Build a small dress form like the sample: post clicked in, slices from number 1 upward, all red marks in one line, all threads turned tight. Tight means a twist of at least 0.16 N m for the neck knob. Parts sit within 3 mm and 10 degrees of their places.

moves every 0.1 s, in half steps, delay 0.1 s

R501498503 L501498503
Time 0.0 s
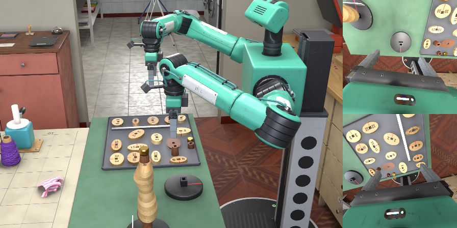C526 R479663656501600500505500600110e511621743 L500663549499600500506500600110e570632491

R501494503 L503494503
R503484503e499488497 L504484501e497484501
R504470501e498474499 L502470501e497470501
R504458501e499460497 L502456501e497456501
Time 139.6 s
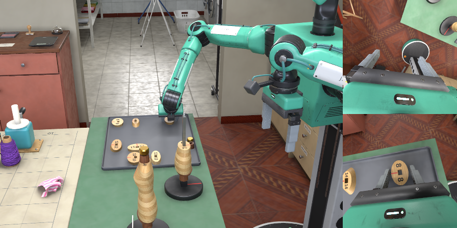C526 R496724685495577564600500508046e533629718 L563628468500600500475500597110e647596434

hold
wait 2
R500466500
R500430500500496500500
R500398502500488500500e527456532
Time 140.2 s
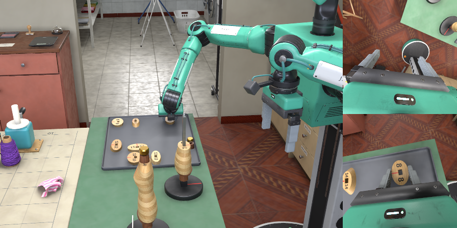C526 R496722685495577564600500508045e534628719 L563628468500600500475500597110e647596434

R501382506500478500500e535452539
R495374508500464500500e550452544
R493374509502452500500
R493376509502446500500
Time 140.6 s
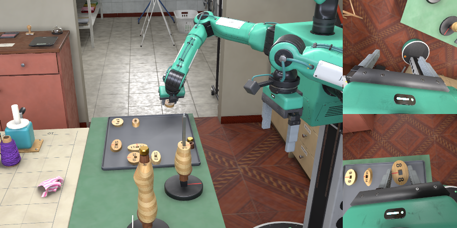C526 R495699686485577562597500523045e542618728 L563628468500600500475500597110e647596434

R493376509502446500500
R493380507502446500500
R494384501500446500500
R495390490500444500500
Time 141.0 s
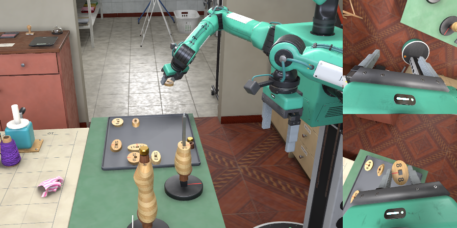C526 R493674687463577552581500558045e558615739 L563628469500600500475500597110e646596434

R496398480500444502500
R497410468502446502500
R500422456502446500500
R501434440500444500500
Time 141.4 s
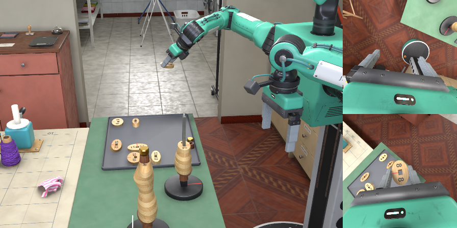C526 R492653683445577533552500585045e570616745 L563628469500600500475500597110e646596434

R504446427498444500500
R507458415500444500500e487482493
R510468403500446500500e475470488
R511480389500446500500
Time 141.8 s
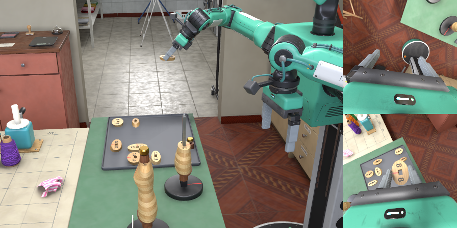C526 R493642669437577510514499599045e570615745 L563628469500600500475500597110e646596434

R514492378498446500500
R515500372498444500500
R515502370498444500500
R517502370500444500500e436458455
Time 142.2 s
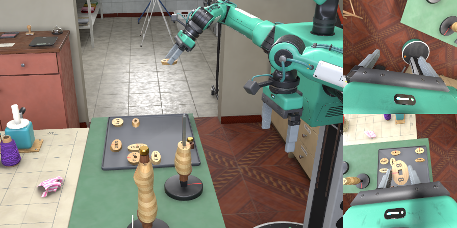C526 R495639644438577485475499597045e561608740 L563628468500600500475500597110e646596434

R517504370500444500500e433458447
R519504370498444500500e433464441
R519506370498444500500
R519508372498446500500
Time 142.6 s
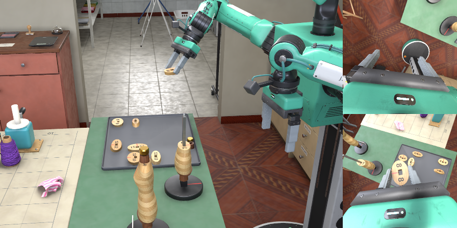C526 R498640617449577462439499580045e547599729 L563628468500600500475500597110e646596434

R521508372500444500500e427480420
R521508372500444500500e429482414
R521508374498444500500e432490411
R521510374498446500500
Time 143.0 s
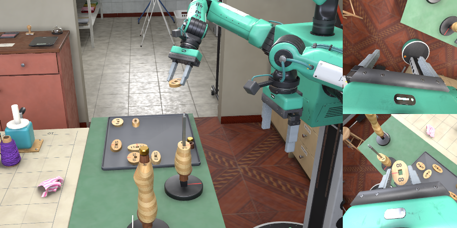C526 R502642590468577445413499550045e532595713 L563628468500600500475500597110e646596434

R522510378498446500500
R522510382500446498500
R521510390500450498500e447526396
R516508408498458500500e460522409
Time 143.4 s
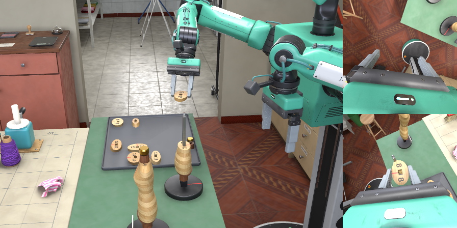C526 R507644565492577437401500512045e519596692 L563628468500600500475500597110e647596434

R514504433498470500500e472522432
R509502467498484500500
hold
hold
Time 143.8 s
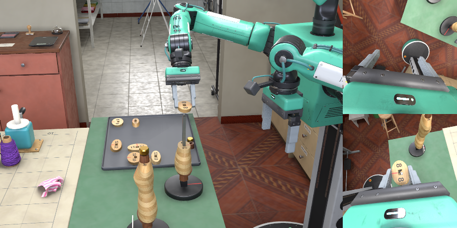C526 R509645549507577437401500489045e513600678 L563628468500600500475500597110e647596434

hold
hold
hold
R500516502
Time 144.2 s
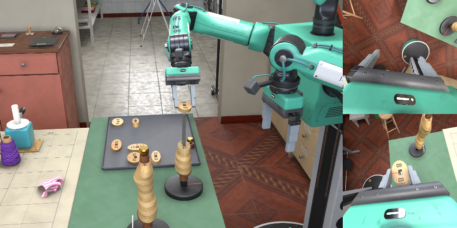C526 R509645550507577436401500489045e513600678 L563628468500600500475500597110e647596434

R500532504
R500534504
R502522504
R502514504
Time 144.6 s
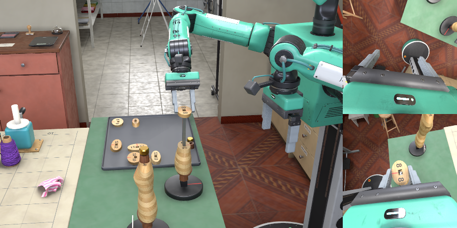C526 R509650549507577436401500489045e512603678 L563628468500600500475500597110e647597434

R502512504
R502510504
R502504502
hold
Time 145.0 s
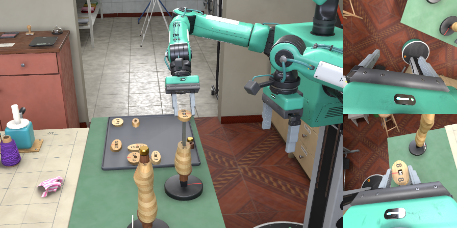C526 R509653550507577436401500489045e512605678 L563628468500600500475500597110e647597434

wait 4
R502498504
hold
hold
hold
R502524504
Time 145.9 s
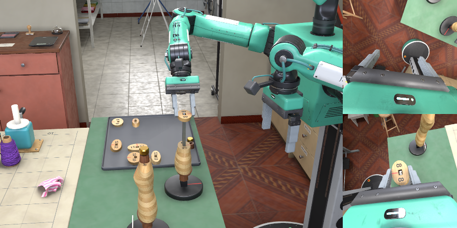C526 R509653550507577436401500489045e512605678 L563628468500600500475500597110e647597434

R502554504e496522496
R500582504e494534495
R500588502e493540491
R502582502
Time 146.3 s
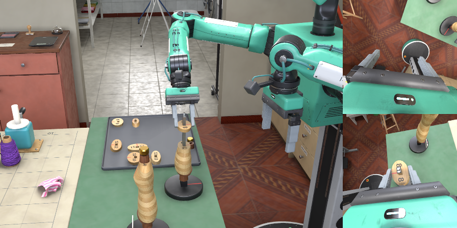C526 R509666550507577436401500489045e511608677 L563628468500600500475500597110e647596434

R502564504
R502542504
R502530504
R500514502
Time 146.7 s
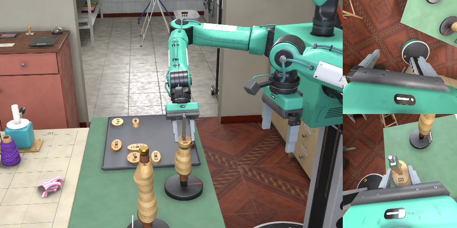C526 R509679550507577436401500489045e511616676 L563628468500600500475500597110e647597434

hold
hold
hold
R502498504500500500511
hold
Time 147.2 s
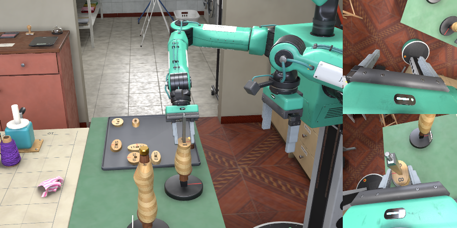C526 R509680550507577436401500489045e510617676 L563628468500600500475500597110e647597434

R502498502
hold
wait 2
R499484532
R491472563500504500505e517486559
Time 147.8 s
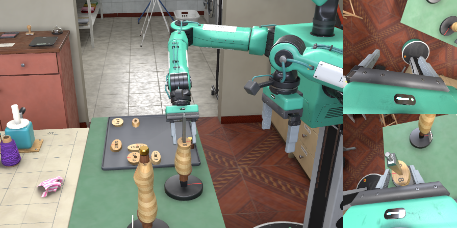C526 R509680550507577436401500489056e510617676 L563628468500600500475500597110e647597434

R475472588498520500500e529474582
R462486598500536500500e533474584
R453502588500548500500e532490574
R450508574500552500500e527496556
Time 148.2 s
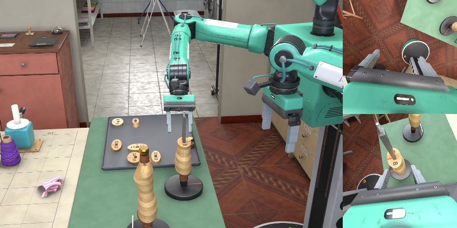C526 R504676566498577436400500503061e516613691 L563628468500600500475500597110e647597434

R452520568500554500500
R450518568500556500500
R450520570500556500500
R450518570500556500500
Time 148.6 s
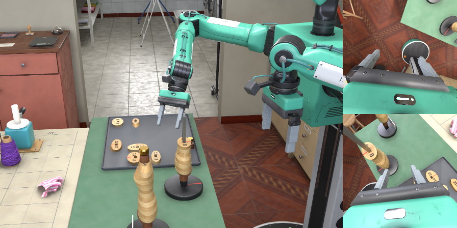C526 R494679580474577441408500540061e521614702 L563628468500600500475500597110e647596434

R452518570500556500500e514524525
R452518572500556500500e511520517
R452518572500556500500e509518515
R452516572500556500500e505516510
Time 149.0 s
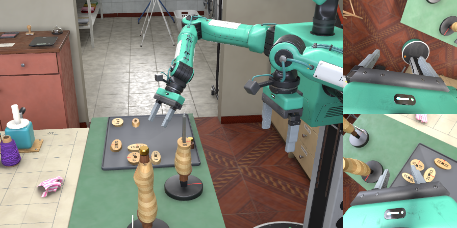C526 R483683595453577456431500573061e525619708 L563628468500600500475500597110e647596434

R454518572500556500500e502516504 Le496496500
R456518574500556500500e502516504
R456518574500556500500e500518500
R456518576500556500500e498514496
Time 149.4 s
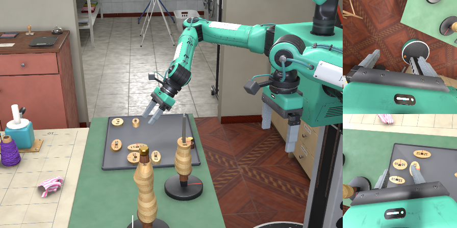C526 R473687610440577477465500594061e526622710 L563628468500600500475500597110e647596434

R458518574500554502500e495510492
R460518574502554500500
R460518574502556500500
R460516574500556500500
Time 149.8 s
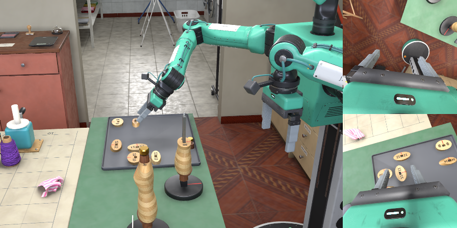C526 R464691625436577503504500600061e526625710 L563628468500600500475500597110e647596434

R462518573500554500500e488512481
R462516573500554500500e486510477
R464516573500556500500e486510477
R464518573500556500500e486516475
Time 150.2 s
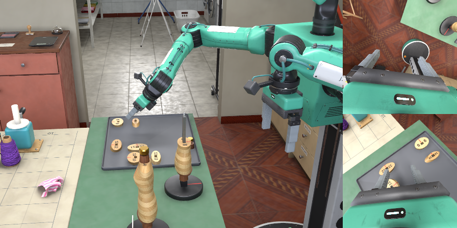C526 R455695640442577528543500590061e524627707 L563628468500600500475500597110e647597434

R466518571500554502500e484516471
R466518571500554502500e486516473
R466516569500554500500e481516465
R468518571500556500500e483518465
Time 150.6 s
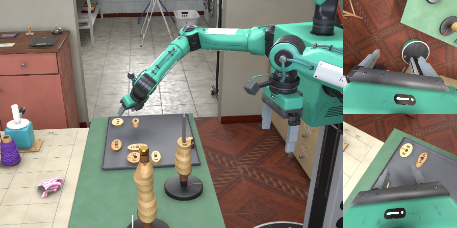C526 R447699655457577548575500566061e521630702 L563628468500600500475500597110e647597434

R468518569500554500500e481520459
R468520569500554500500e482522457
R468532569500552500500e480528448
R472546569500546500500e481534445
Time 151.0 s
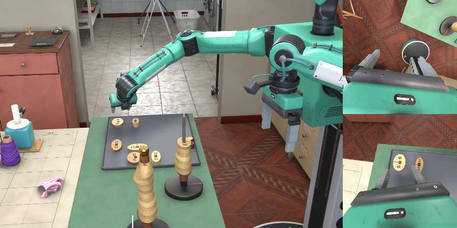C526 R440703669480577561595500531061e518634695 L563628468500600500475500597110e647597434

R481552556500530502500
R493550537500514502500
R500530518
R501510506500500500500
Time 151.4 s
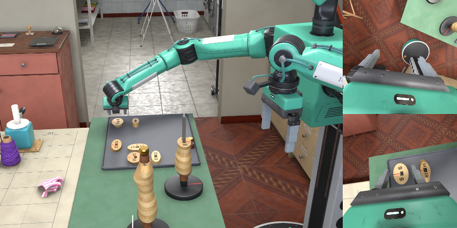C526 R435714681495577564600500508061e516640687 L563628468500600500475500597110e647597434

hold
hold
hold
hold
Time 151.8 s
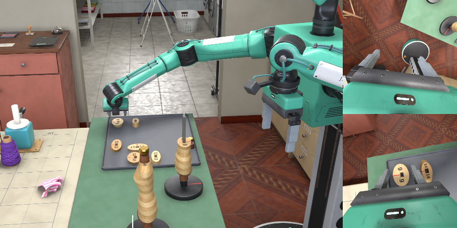C526 R435715681496577564600500507061e516641687 L563628468500600500475500597110e647597434

hold
hold
R502498500
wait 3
R502518498
R502538496
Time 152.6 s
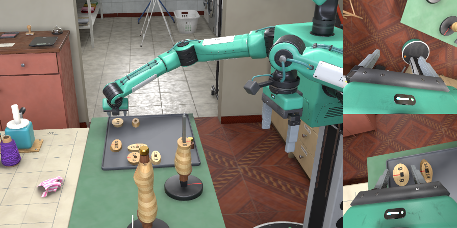C526 R435716681495577564600500507061e516641687 L563628468500600500475500597110e647597434

R502546498
R502536500
R502522502
R502506502
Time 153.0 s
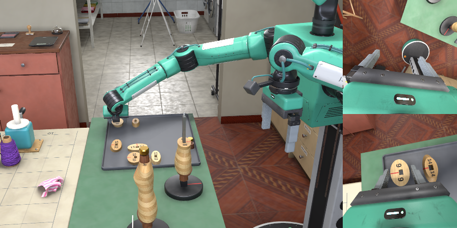C526 R435724680496577564600499507061e516646683 L563628468500600500475500597110e647597434

hold
hold
R502498502500500500473
hold
hold
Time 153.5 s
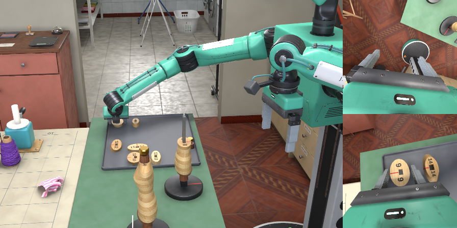C526 R435725680495577564600500508058e516647683 L563628468500600500475500597110e647597434

hold
hold
hold
R502466502
R502430500500498500500e498462520
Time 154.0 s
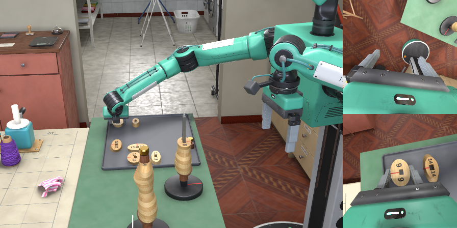C526 R435724680496577564600499508052e516647683 L563628468500600500475500597110e647597434

R500396500500488502500e502440542
R502380498500478500500e511434553
R500372498500464500500e517434563
R498370494500454500500e523434564
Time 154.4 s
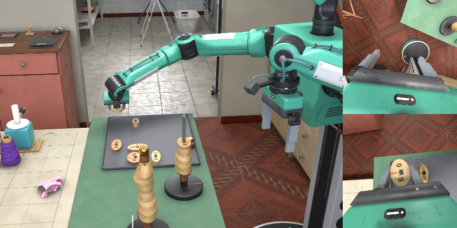C526 R435703680488577563598500519052e517636692 L563628468500600500475500597110e647597434

R498374494500448500500e527440562
R497374490500446500500e531442560
R499378488500446500500
R503384484500446500500
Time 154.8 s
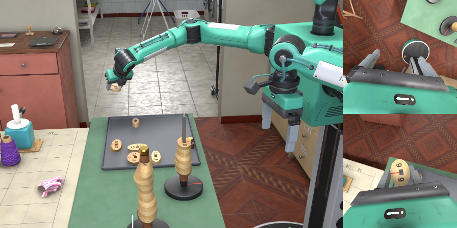C526 R434677678465577554584500554052e523622706 L563628469500600500475500597110e647596434

R508392473500446500500
R515406463500446500500e529464534
R522418450500446500500
R529430441500446500500
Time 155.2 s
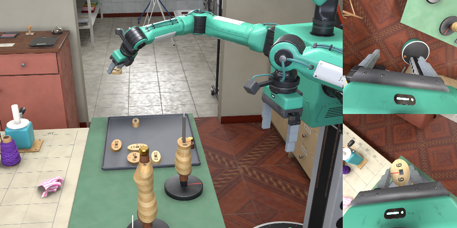C526 R435655672447577536557500582052e531614716 L563628469500600500475500597110e647597434

R534440433500444500500
R540450424500444500500
R545460416500446500500
R551468409500446500500e506490505
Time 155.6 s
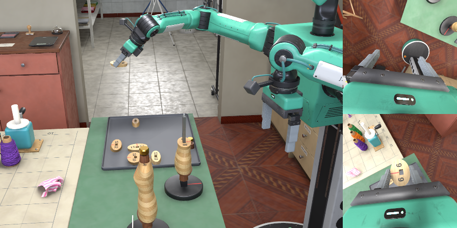C526 R443644657437577513520500598052e536611721 L563628469500600500475500597110e646597434

R554476403500446500500e502492502
R558482399500446498500e498492498
R563490392500444498500e491496491
R565494390498446500500e487496485
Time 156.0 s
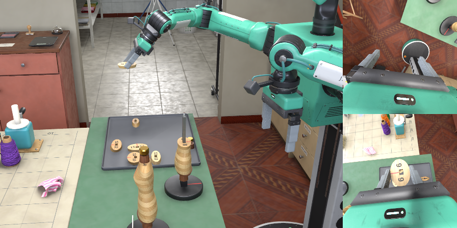C526 R454639636437577488481499598052e537610722 L563628468500600500475500597110e647596434

R569500386498446500500
R571500386500444500500
R573502386500444500500
R573502386500444500500e467500461
